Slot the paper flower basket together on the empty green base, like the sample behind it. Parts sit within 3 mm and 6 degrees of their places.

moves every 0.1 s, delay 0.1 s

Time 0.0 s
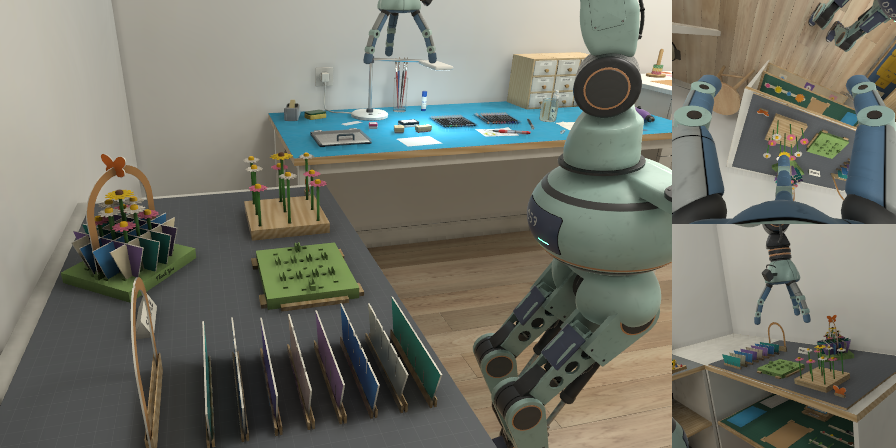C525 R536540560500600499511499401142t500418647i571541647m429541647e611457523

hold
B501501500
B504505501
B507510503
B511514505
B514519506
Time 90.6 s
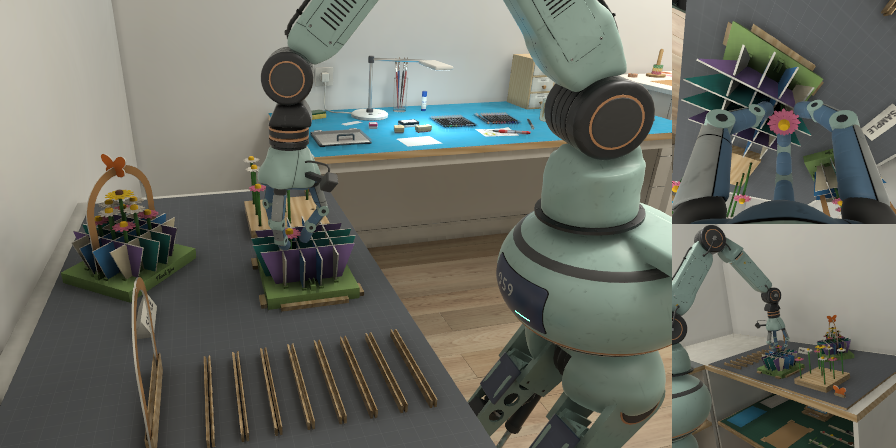C525 R483596443498600499403498477029t500477646i519511647m480511647e545472445

hold
hold
hold
Rt500492500i507504500m493504500
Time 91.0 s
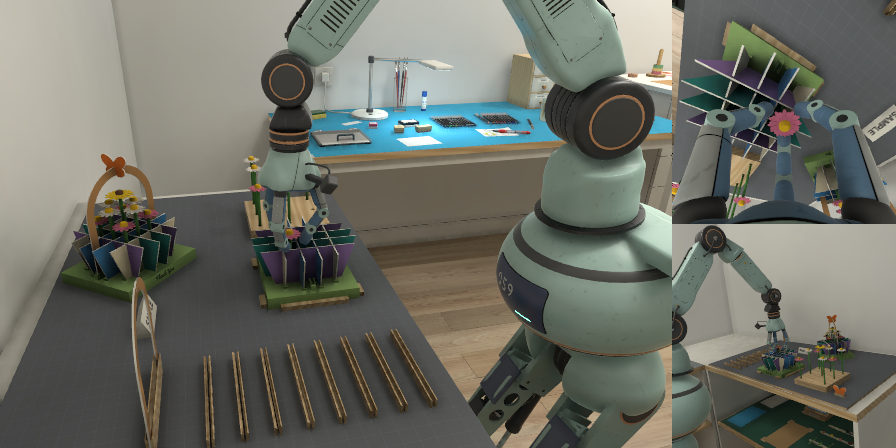C525 R484597443498600499403498477029t500477646i519511647m480511647e545472445

hold
Rt500494500
Rm498501500
hold
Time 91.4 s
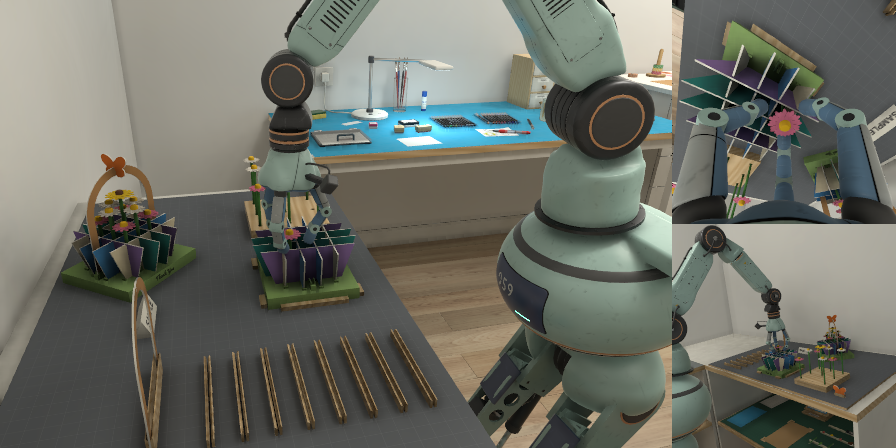C525 R484597443498600499403498477043t500470647i525514647m474515647e545472445

hold
R500497500
R500491500
R500485501
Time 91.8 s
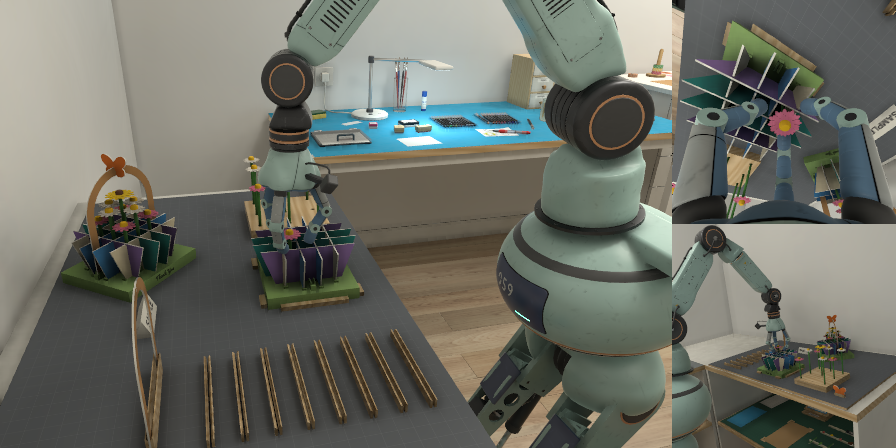C525 R483596443498600499403498477044t500470647i526515647m474515647e546471445

R501480503
R502481511500501500500
R503487523500503500500
R505493536500505499500
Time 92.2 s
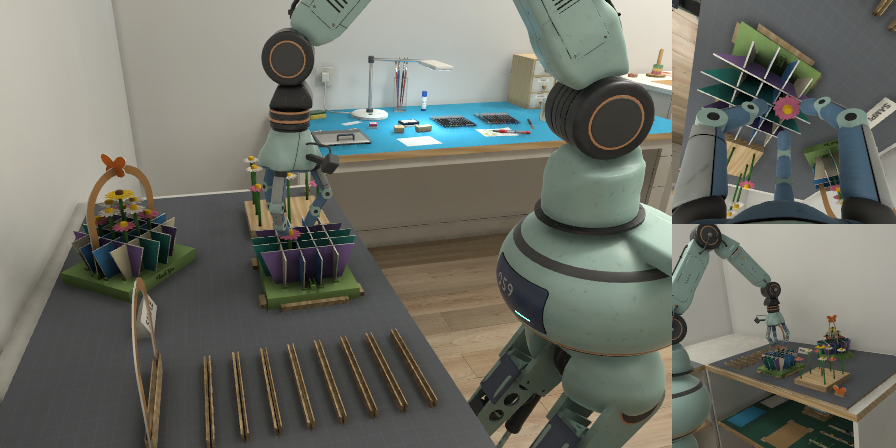C525 R484589445498600499403498477044t500470647i526515647m474515647e550468446

R506496544500506499500
R507498549500506499500
R507499550501506499500
R507501550501507500500
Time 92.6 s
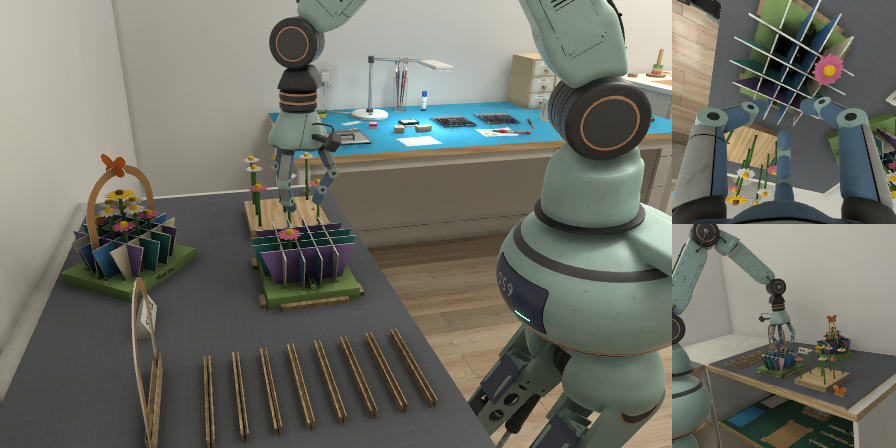C525 R487586463499600498401499485044t500470647i526515647m474515647e552467452

R507503550501507500500
R508504550501507499500
R507505549501507499500
R506507543501506499500
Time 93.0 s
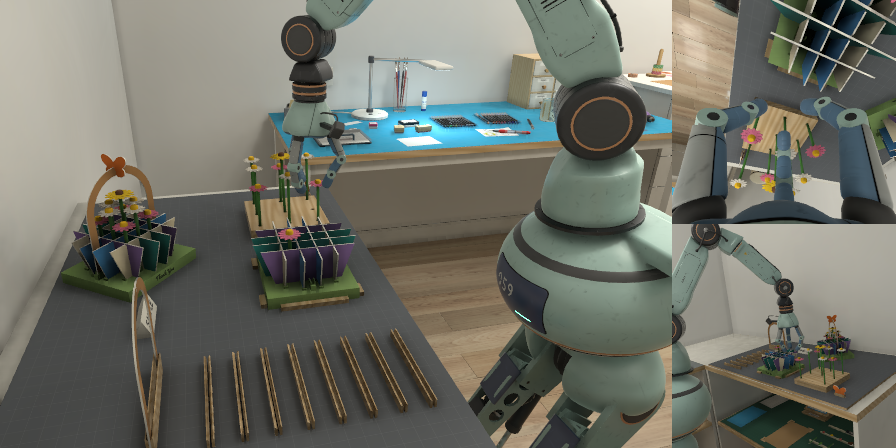C525 R491587485499600499400499496044t500470647i526515647m474515647e552468460

R505509536501504500500
R504513524501502500500
R502517511
R500519503
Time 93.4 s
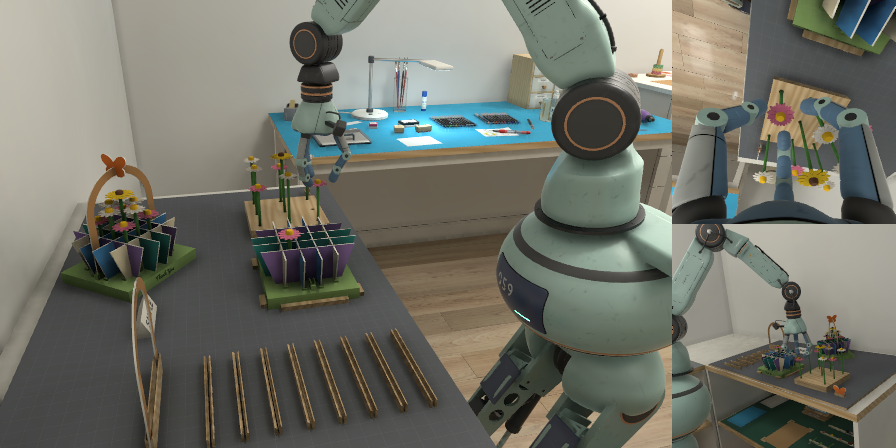C525 R493591501500600499400500502044t500470647i526515647m474515647e549471468

R500517500
R500512500
hold
hold
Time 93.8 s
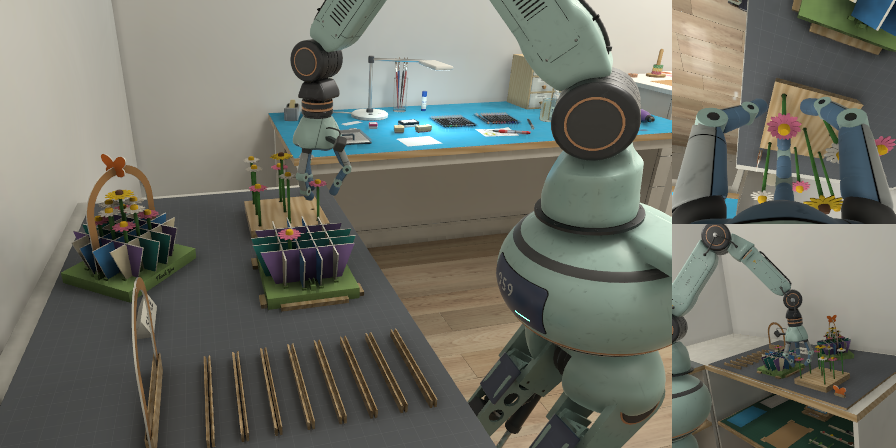C525 R493598502500600500400500502044t500470647i526515647m474515647e545474470

hold
R499500500t500505500i495497500m505497500
R499500500499500499500
Rt500505500i495497500m505497500
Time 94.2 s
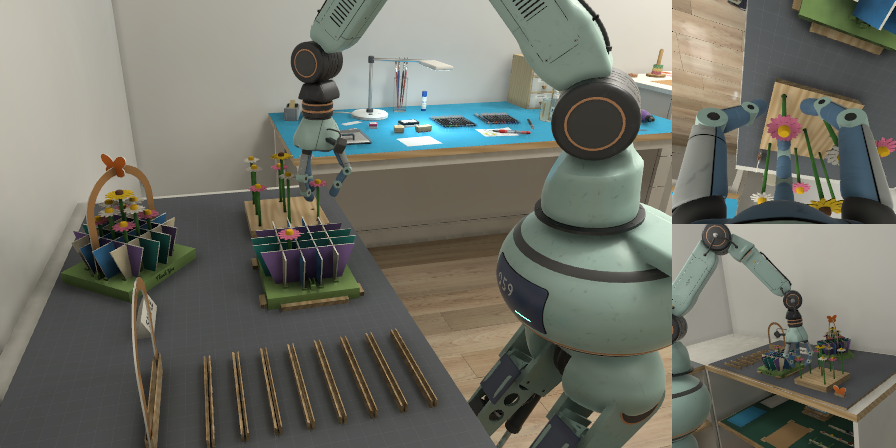C525 R493599502500600500400500502042t500471647i525515647m475515647e545474470

Rt500501500i498499499m502499499
Rt500504499i494497498m506496498
Rt500502500i498499500m501499500
Rt500503499i496498499m504498499
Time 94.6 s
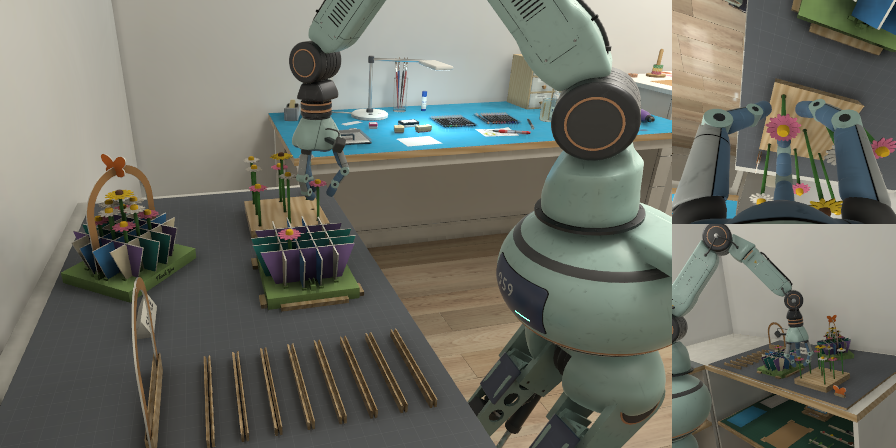C525 R493599502501600499400501502031t500475646i520512646m480512646e545474470

Rt500499501i501501501m499501501
Rt500500501
Ri502501501
Rt500501500
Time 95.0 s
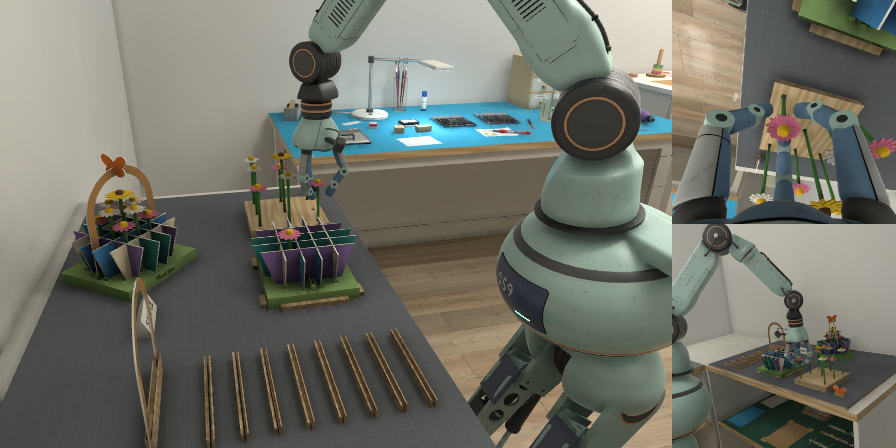C525 R493599502501600499400501502028t500477647i518511646m481511646e545474470

R500499500
R500495500
R500490500
R500485501
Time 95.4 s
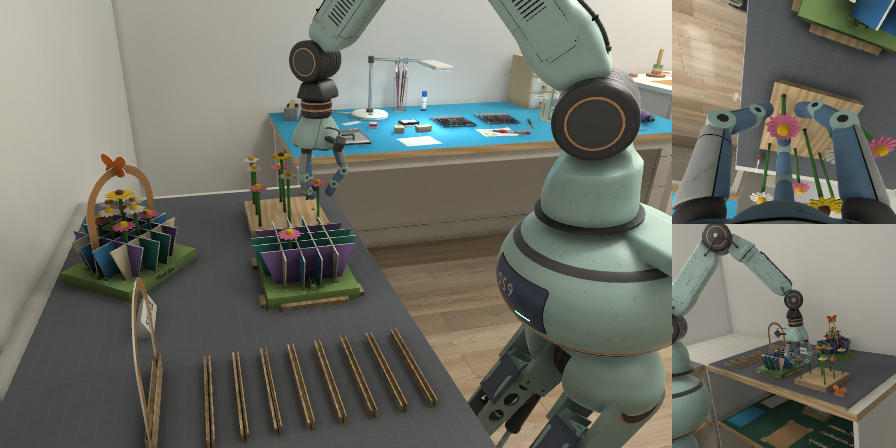C525 R493598502501600499400501502028t500478647i519511647m481511647e545474470

R499481500
R498475493
R496471485
R493471472
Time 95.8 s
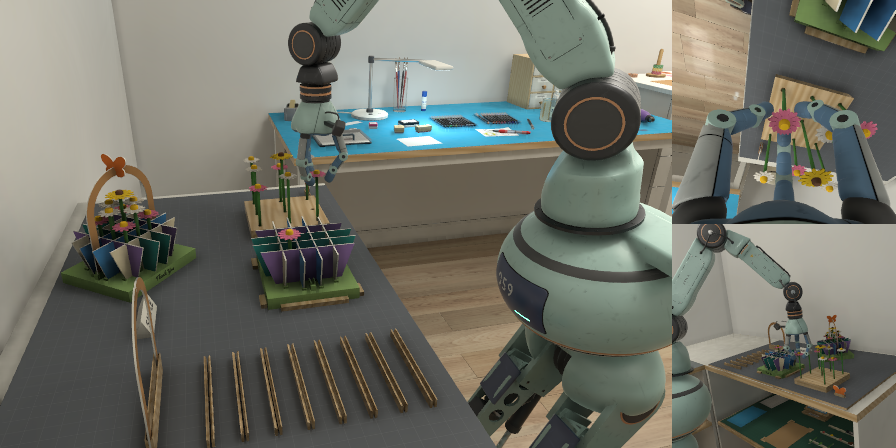C525 R493589501501600499400501502029t500478647i519511647m481511647e549470467

R490475462
R488479456500500500500
R488483454
R488486452
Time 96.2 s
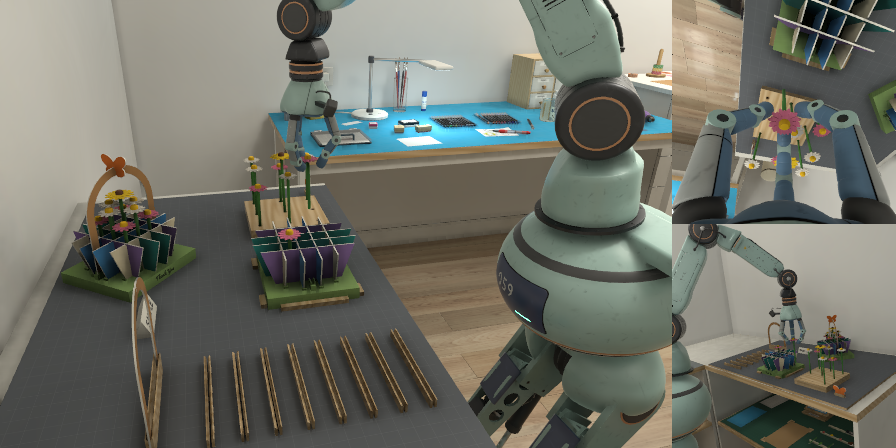C525 R489578486501600500400501502029t500478647i519511647m481511647e554466459

R488489452500500501500
R488493457
R490497463
R493501474
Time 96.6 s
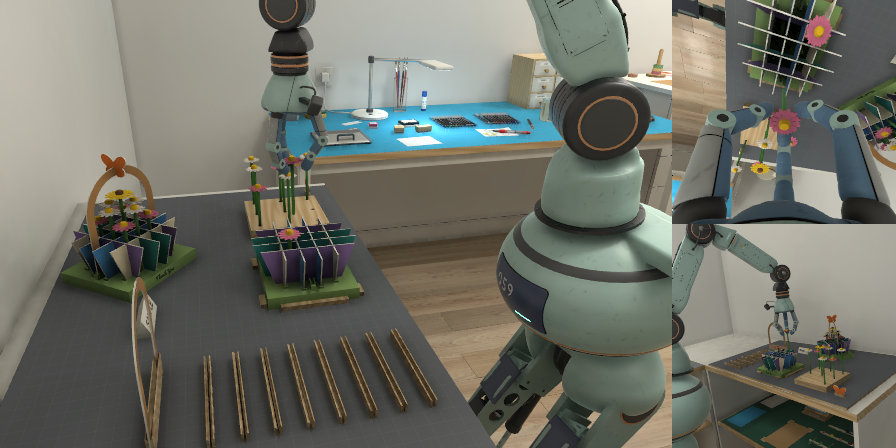C525 R483573465500600501400500502029t500478647i519511647m481511647e556465452

R496504484
R498503493
hold
R500500500
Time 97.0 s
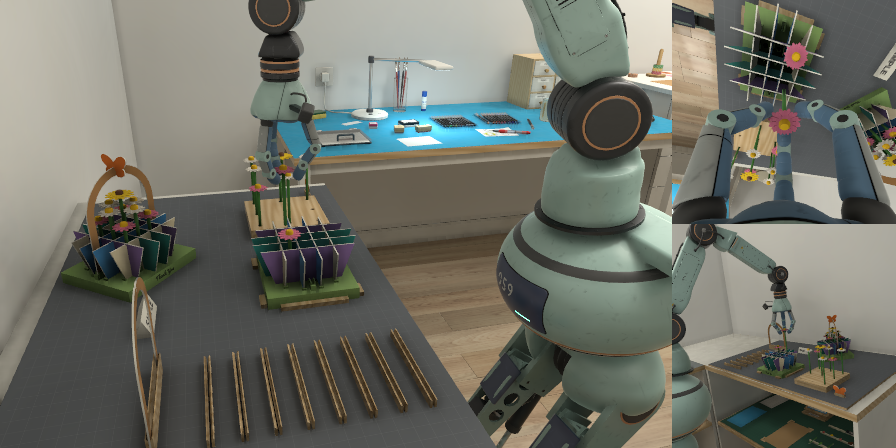C525 R480574457500600500400500502029t500478647i519511647m481511647e554466450

hold
hold
hold
hold
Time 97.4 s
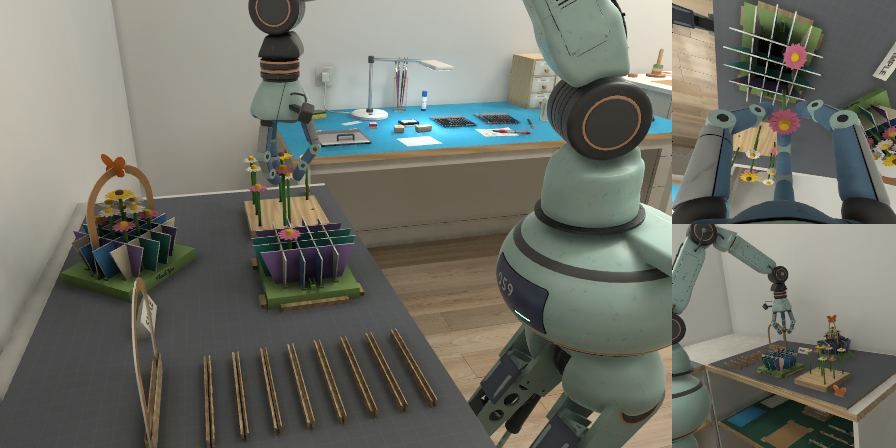C525 R480574457500600500400500502029t500478647i519511647m481511647e554466450

R500510501
R500521501499500500500
R500530500
R500533500
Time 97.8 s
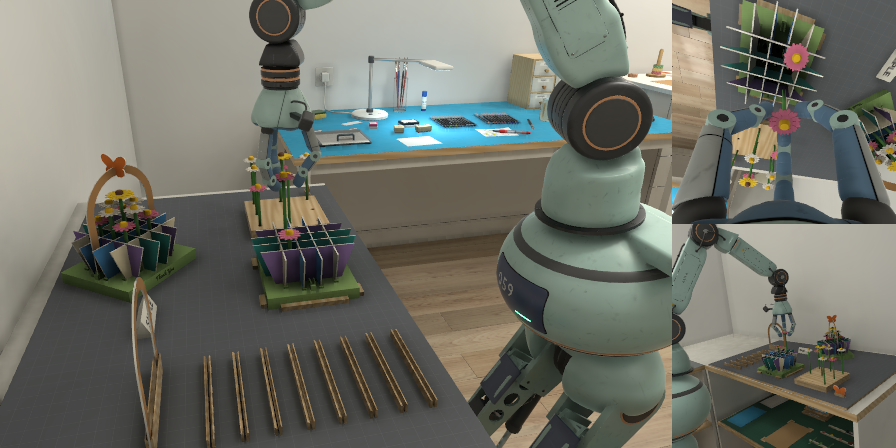C525 R481578457500600499400500502029t500478647i519511647m481511647e552467450

R500528499
R500520499
R501514500
R500510501
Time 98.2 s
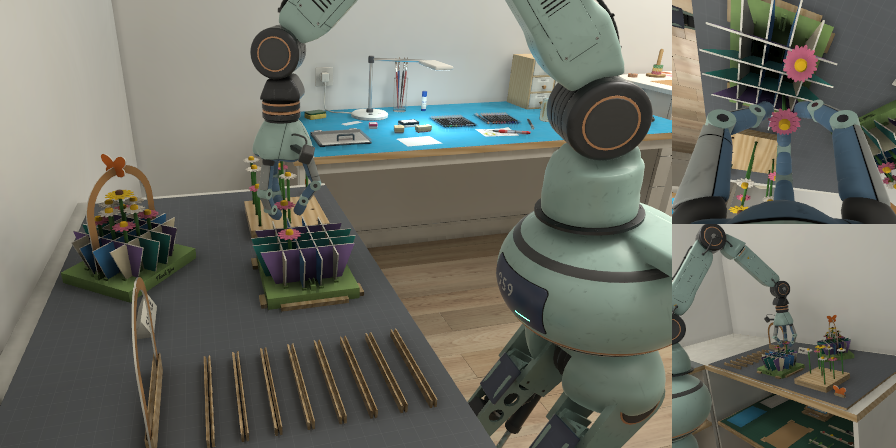C525 R480590457500600499400500502029t500478647i519511647m481511647e546471450

R499509501500500501500
R497509501500500502500
R498509501
R500508500
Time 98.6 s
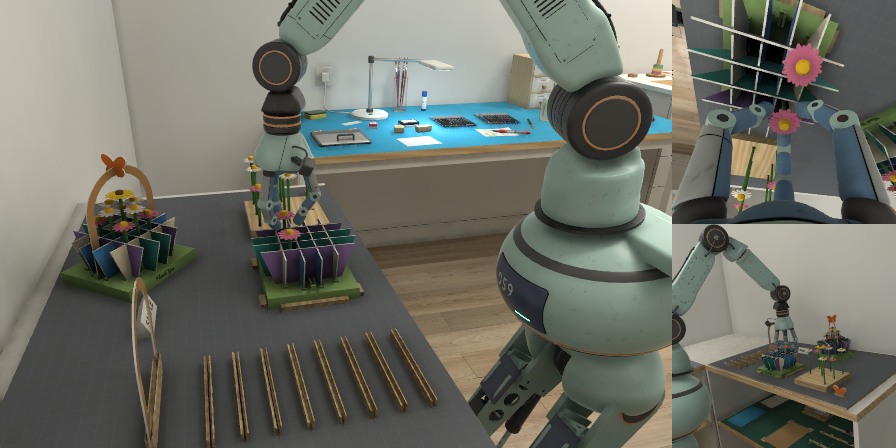C525 R480595458499600499400499502029t500478647i519511647m481511647e544472451

R500505500
R500502500
hold
hold
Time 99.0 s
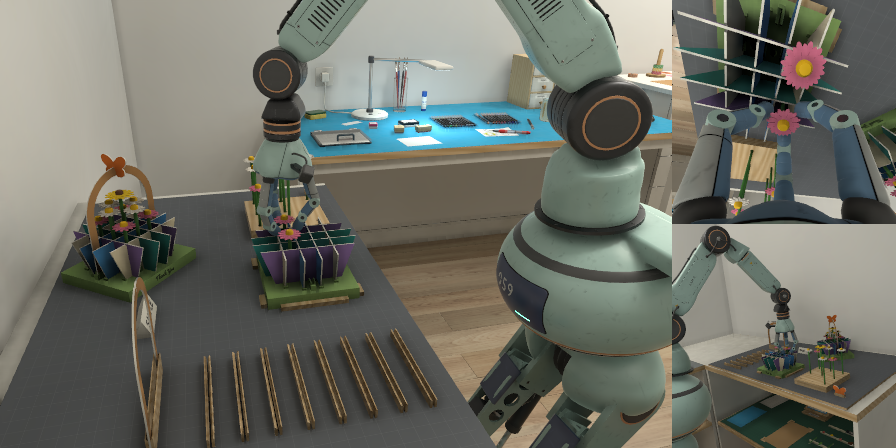C525 R480597458498600499400498502029t500478647i519511647m481511647e543473451

hold
hold
hold
hold
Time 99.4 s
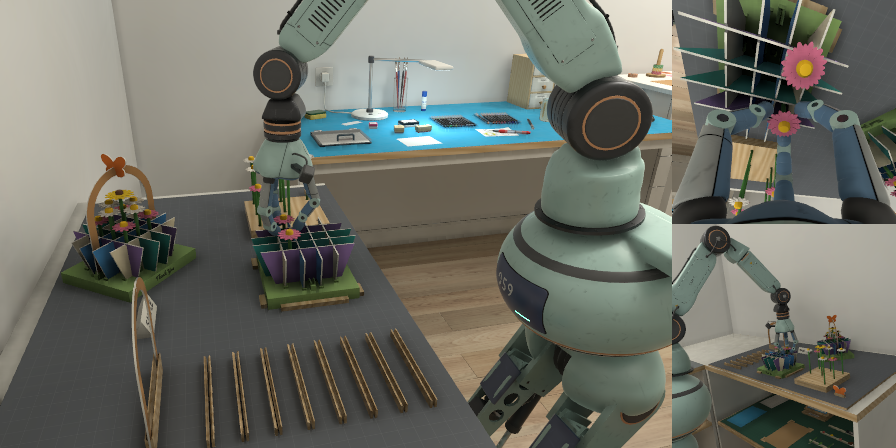C525 R480597458498600499400498502029t500478647i519511647m481511647e543473451

Rt500496500i504502500m496502500
Rt500492500i507504500m493504500
hold
hold
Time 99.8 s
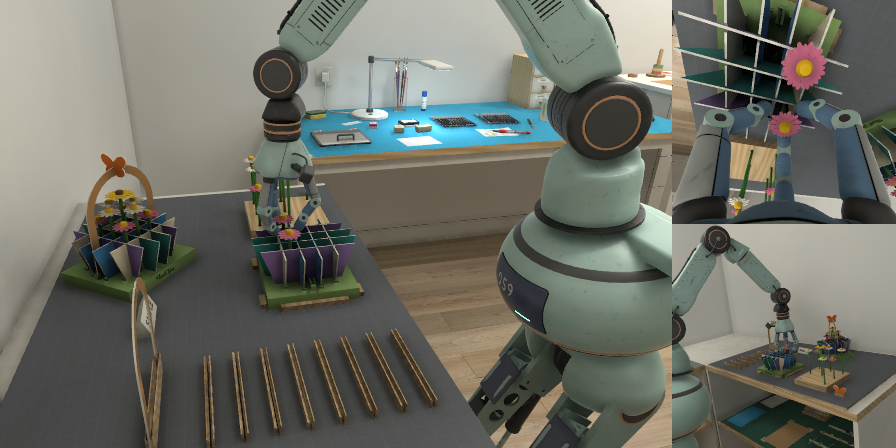C525 R480597458498600499400498502035t500474647i522513647m478513647e543473451

hold
hold
R500499500
R500494500
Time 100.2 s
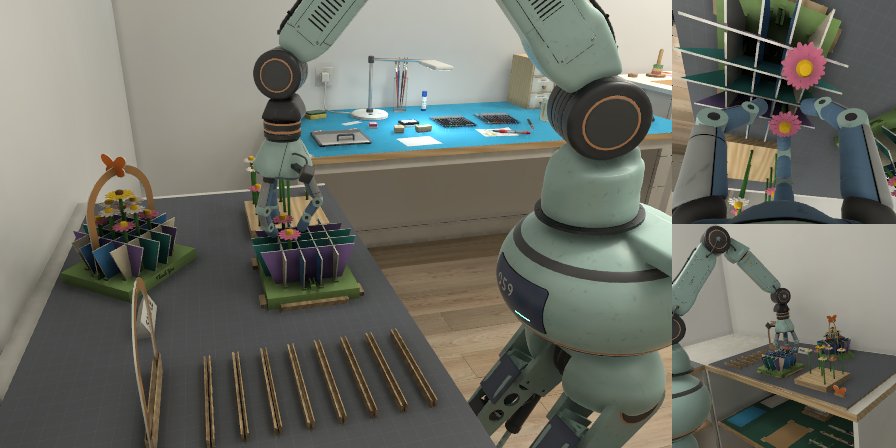C525 R480597458498600499400498502044t500470647i526515647m474515647e543473451

R500487501
R500480504
R499476509500501500500
R497477522501503499500
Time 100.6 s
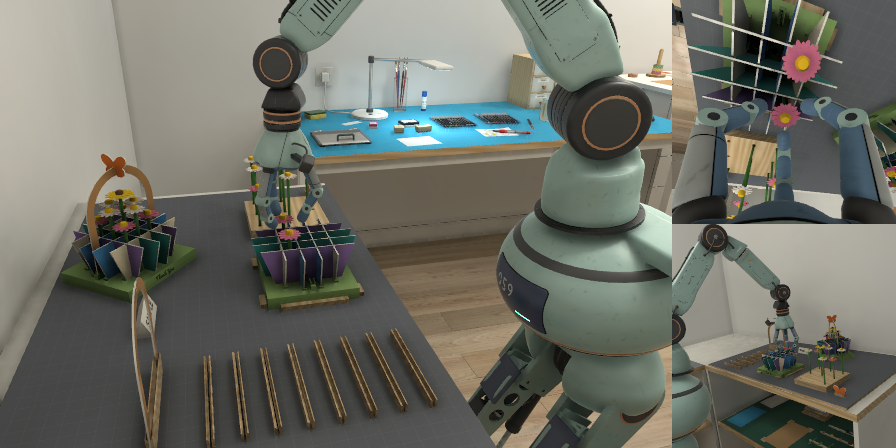C525 R480592458498600499400498502044t500470647i526515647m474515647e546471451

R494479537501504499500
R493482546500505500500
R494484550500505500500
R494486553500505499500
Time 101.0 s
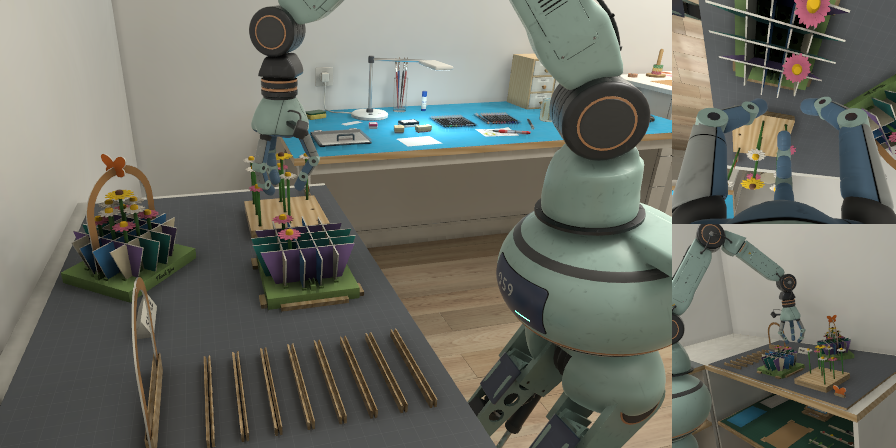C525 R478582473499600499400499508044t500470647i526515647m474515647e548470456

R493488553501506499500
R492490553501506500500
R492492554501506500500
R493496555501506500500
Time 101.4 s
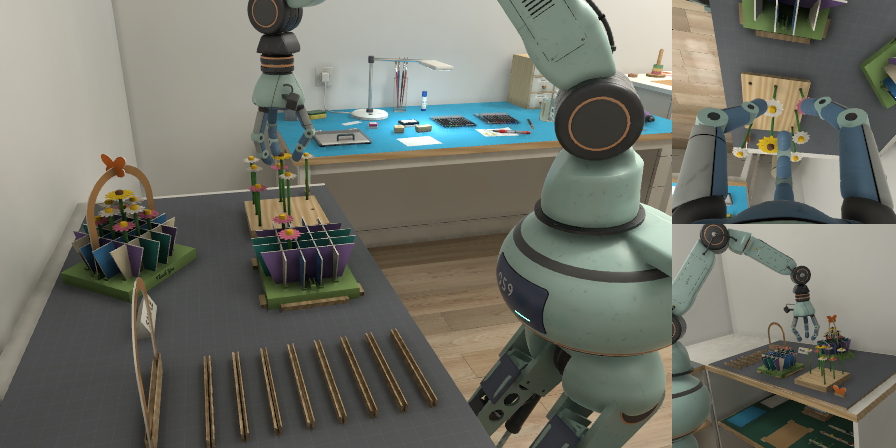C525 R475576496499600499401499517044t500470647i526515647m474515647e546473465

R493501554501505500500
R493509549500505500500
R494517543500505500500
R496527527501504500500
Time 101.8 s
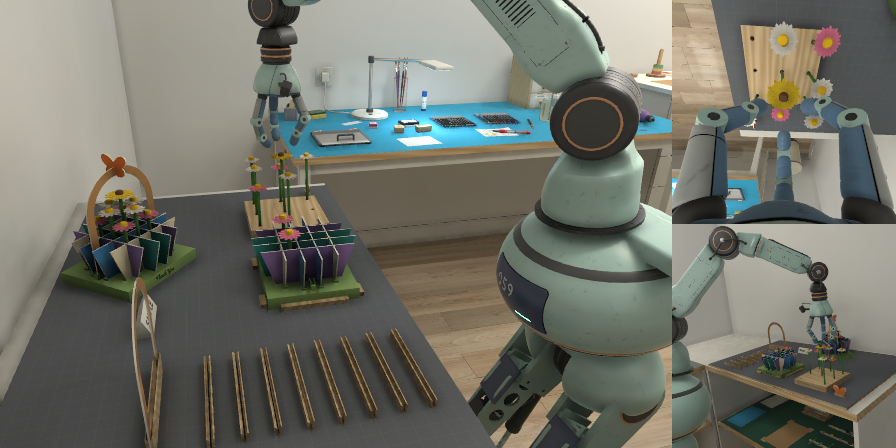C525 R473577520500600499403500525044t500470647i526515647m474515647e540480477

R498536513
R500535503501501500500
R500530500
R500524499
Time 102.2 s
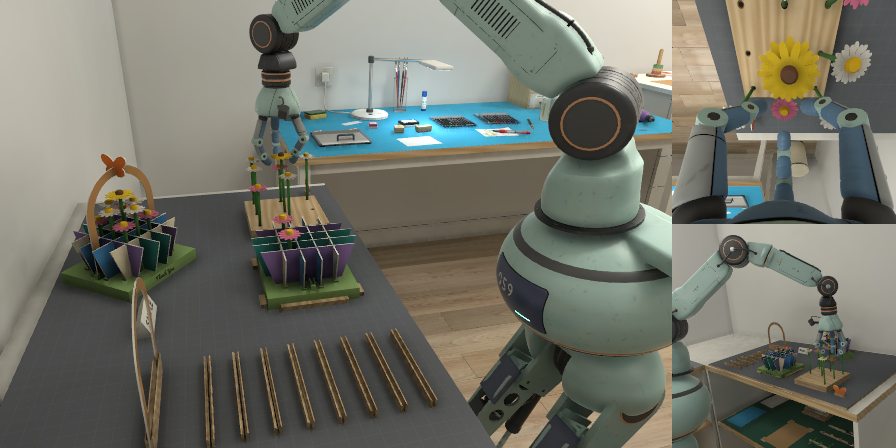C525 R472590528500600500404500529044t500470647i526515647m474515647e535488483

R500518499
R500510500
hold
hold
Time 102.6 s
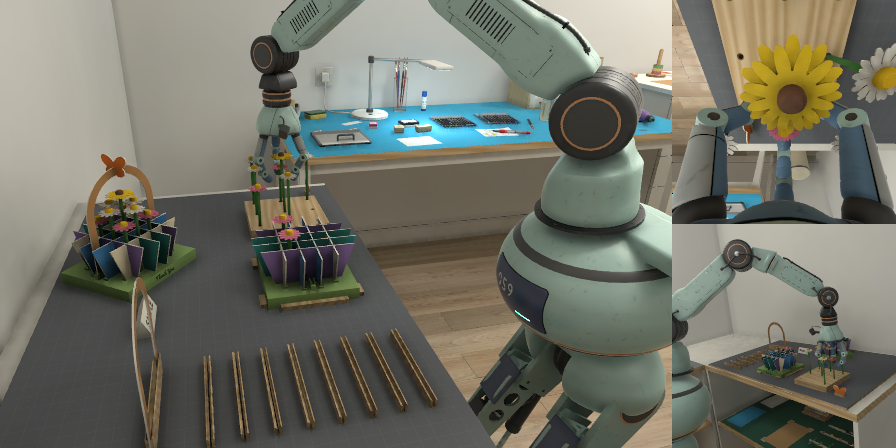C525 R472599528500600500404500529044t500470647i526515647m474515647e533492484

R500499497502500500500t500505500i496497500m504497500
R499499496504500500500i495497500m505497500
R499499497504499500500t500506500
Rt500502499i498499499m502499499
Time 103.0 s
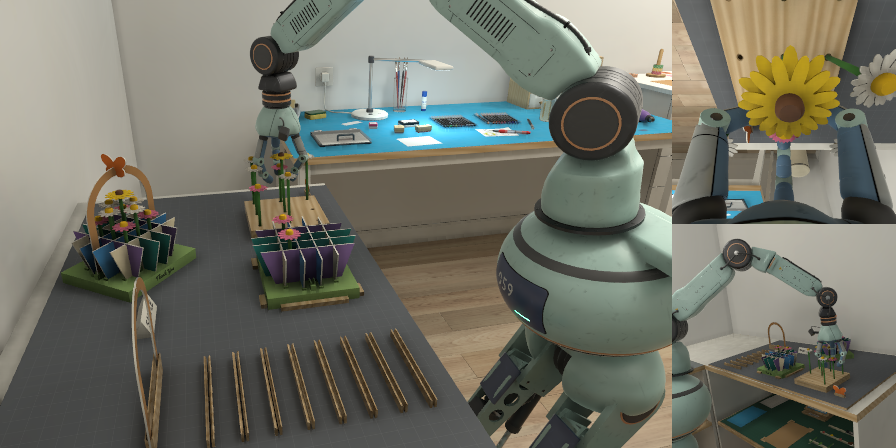C525 R472599527500600503404499529038t500473647i524513647m476513647e533491483

R500500500500500500500t500505499i494497498m506497498
Rt500501500i499500500m501500500
Rt500503499i496498499m504498499
Rt500504498i495497498m505497498
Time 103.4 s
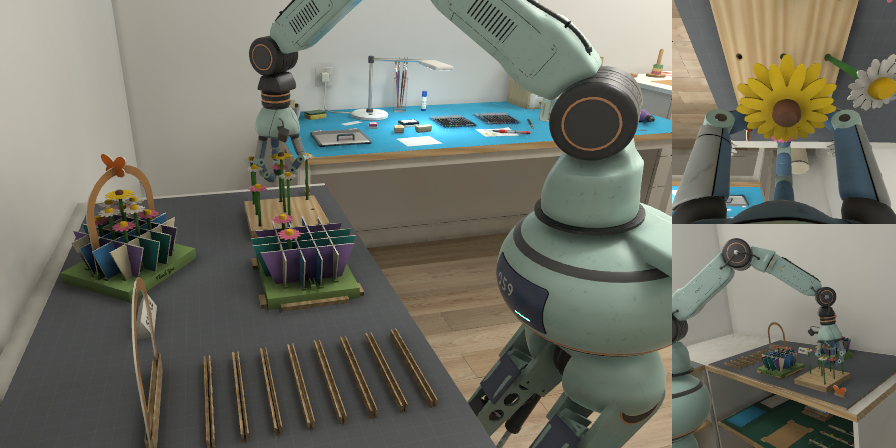C525 R472598527500600504404499528028t500478646i519511646m481511646e533490482

Rt500501500i499499500m501499500
Rt500503500i497498499m503498499
Rt500497502i503502502m497502502
hold
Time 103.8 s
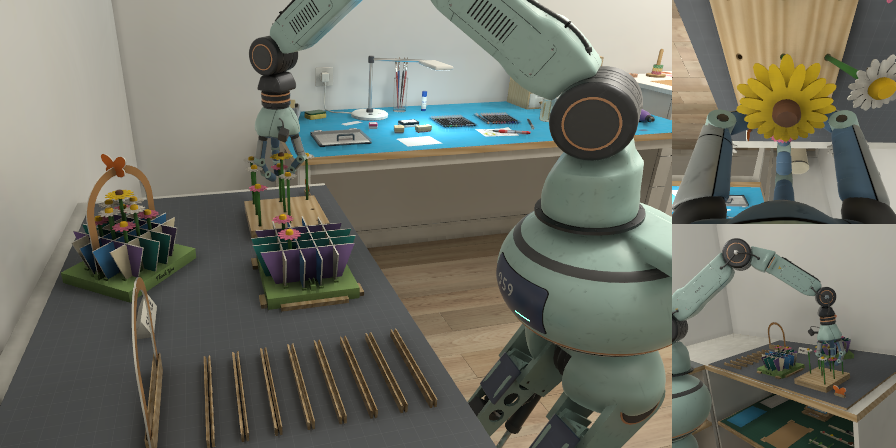C525 R472598527500600504404499528023t500480646i517510645m483509645e533490482

R500495500t500497501
R500489500
R500482499
R500477499
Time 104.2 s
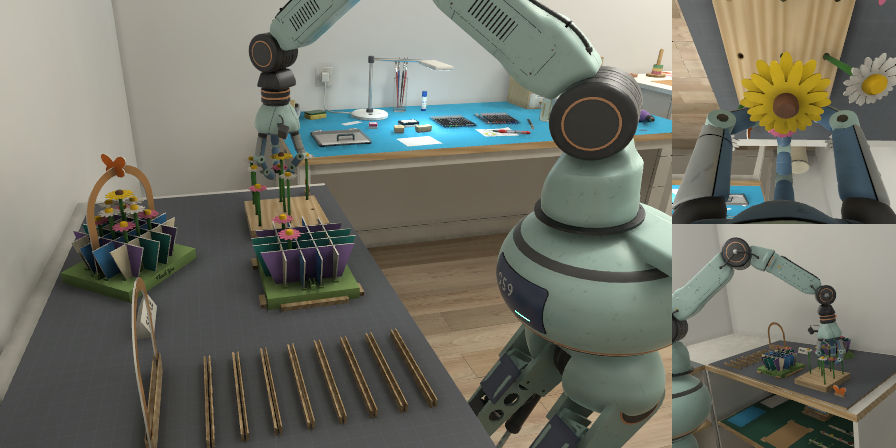C525 R472596527500600504404499528028t500478647i519511647m481511647e534489482

R500465500
R501456500
R500450500500498499500
R500449499500495499500
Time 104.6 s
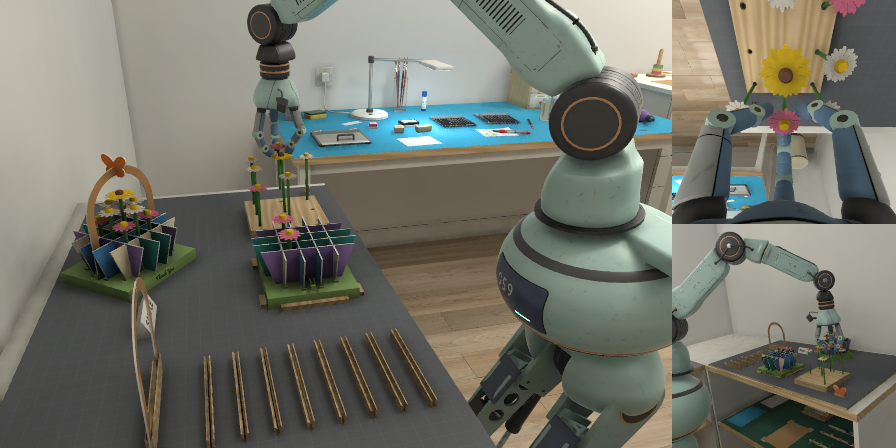C525 R472581526500600504404499528028t500477647i519511647m481511647e538483479

R503451492499492499500
R506458483499489499500
R510467469499487500500
R515479458499487500500
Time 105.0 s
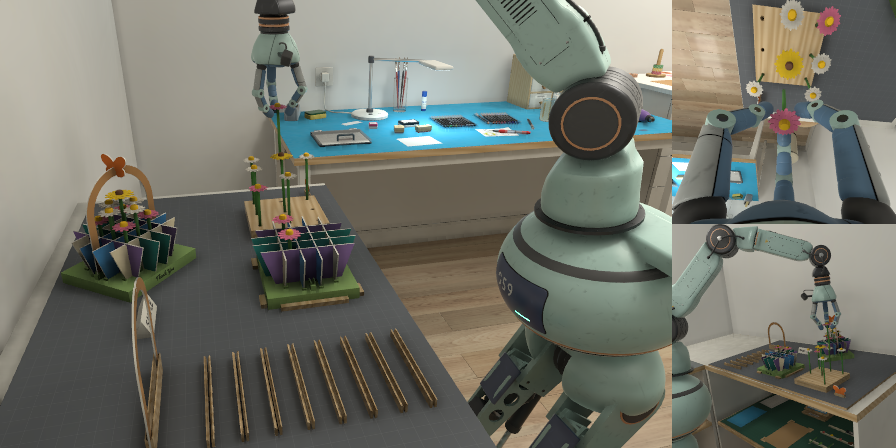C525 R473560522500600504401500516028t500477647i519511647m481511647e544476475

R517488452499486499500
R517495450499486499500
R517501449499486499500
R517505449499486499500
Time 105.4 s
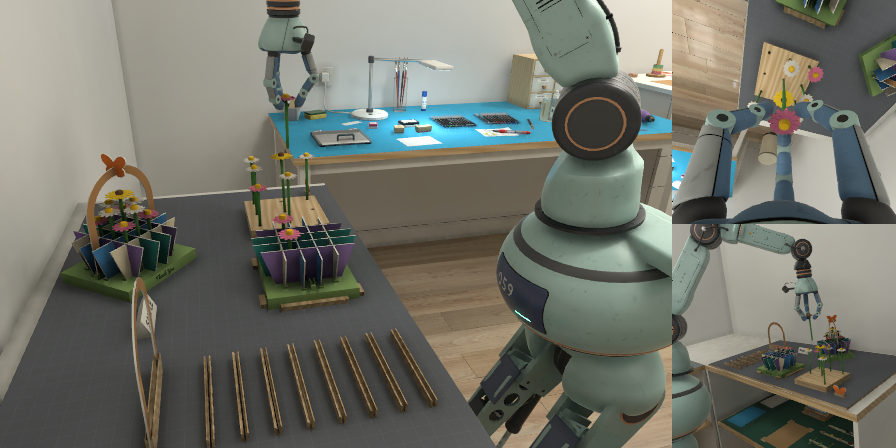C525 R479554502500600503400500496028t500477647i519511647m481511647e554467463

R517508449498486499500
R517510450498486499500
R517512451498486500500
R517515451498486500500
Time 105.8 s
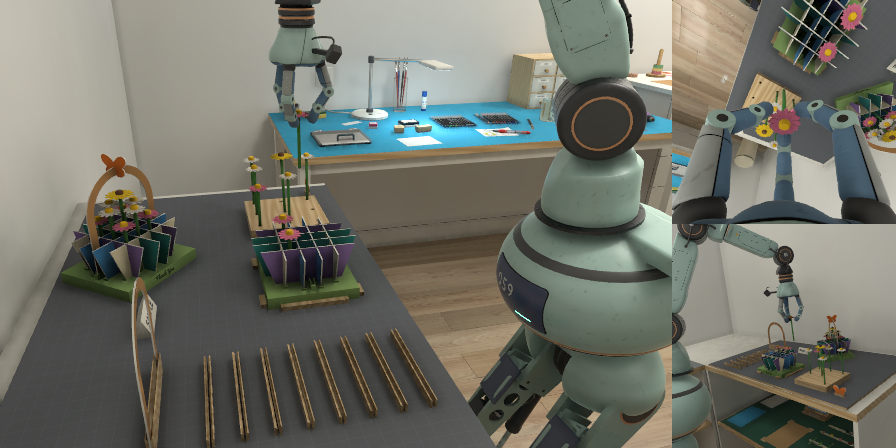C525 R487557479500600502403501474028t500477647i519511647m481511647e563461454

R516517452499486499500
R516519454499487499500
R514521459498488500500
R512522465498490500500
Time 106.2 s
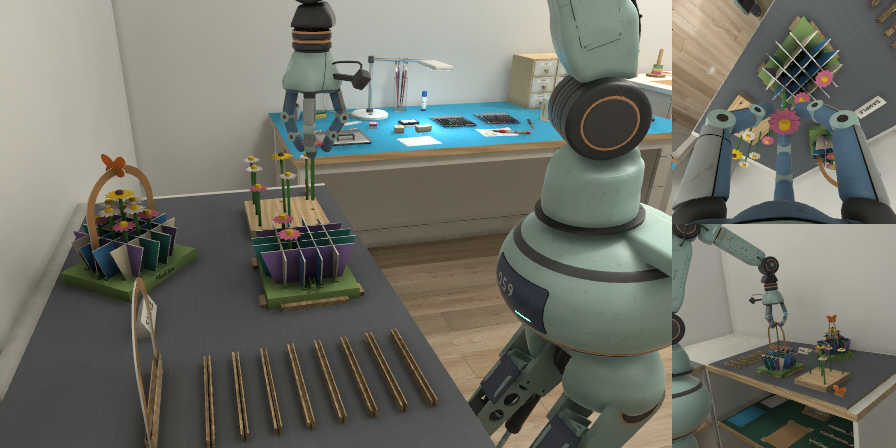C525 R494565458500600501411501455028t500477647i519511647m481511647e568459449

R508520477499493499500
R504515488
R501508495499499500500
hold
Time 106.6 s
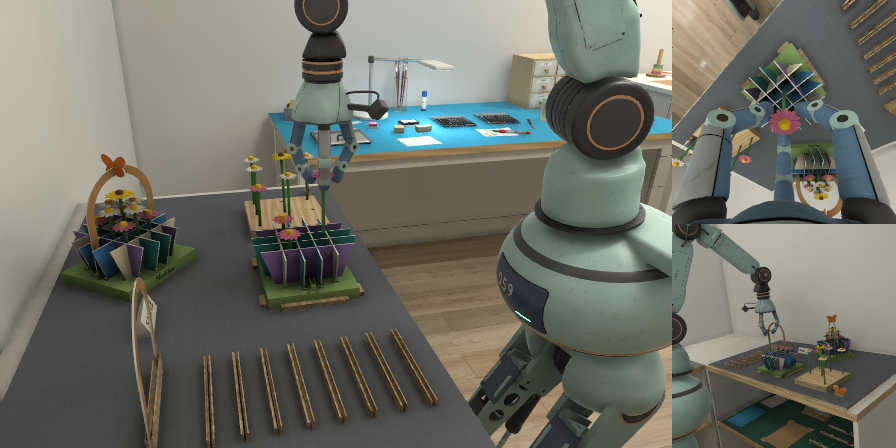C525 R497573447501600500416501445028t500477647i519511647m481511647e567460447

hold
R500500500
hold
hold
